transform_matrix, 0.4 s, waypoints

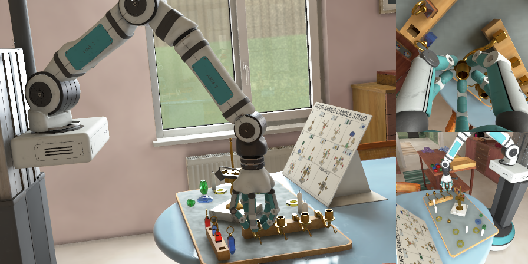R 576 -158 84, -1 4 -100, 100 6 0, 34, tips 0 -25 147, 24 -8 147, 15 20 147, -15 21 147, -24 -8 147. Base. Camera 434 -1369 543, 1 99 -17, 100 -3 -9
matrix: -0.055 0.998 -0.007 0.576 0.998 0.055 0.040 -0.158 0.040 -0.005 -0.999 0.084; gripper: 0.034; thumb: 0.000 -0.025 0.147; index: 0.024 -0.008 0.147; middle: 0.015 0.020 0.147; ring: -0.015 0.021 0.147; little: -0.024 -0.008 0.147
base: 0.000 0.000 0.000

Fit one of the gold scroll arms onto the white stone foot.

matrix: -0.055 0.998 -0.005 0.576 0.998 0.055 0.039 -0.157 0.040 -0.003 -0.999 0.084; gripper: 0.028; thumb: 0.000 -0.021 0.147; index: 0.020 -0.007 0.147; middle: 0.012 0.017 0.147; ring: -0.012 0.017 0.147; little: -0.019 -0.006 0.147
